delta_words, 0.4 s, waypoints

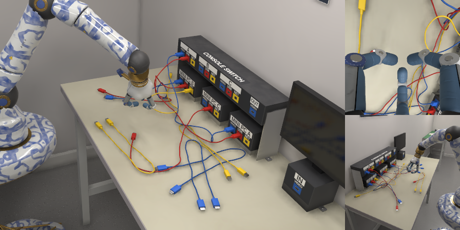R -58 789 1310, 4 88 48, 92 -22 33, 19, tips 0 -17 133, 15 8 133, -15 9 133. Base. Camera 909, 4 53 84, 100 -7 0

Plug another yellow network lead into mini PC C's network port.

R left 93 up 9 near 36 tipnear 2 ccw 33 tipright 2 open 1t500501500i499500500m499500500 B500500500
